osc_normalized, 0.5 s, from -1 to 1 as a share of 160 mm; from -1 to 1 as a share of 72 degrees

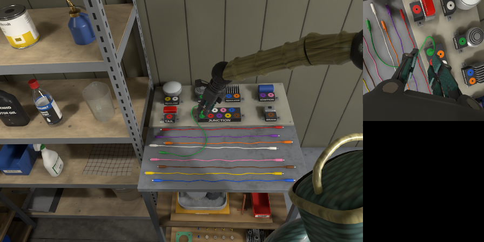R 805 95 956, 25 25 -94, 68 -73 -2, 34. Base. Camera -71 274 1845, 68 -5 -73, -17 -98 -9

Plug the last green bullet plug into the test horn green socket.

[-0.218, 0.267, 0.135, -0.071, 0.166, -0.513, 0.19, 0.000, 0.000, 0.000]
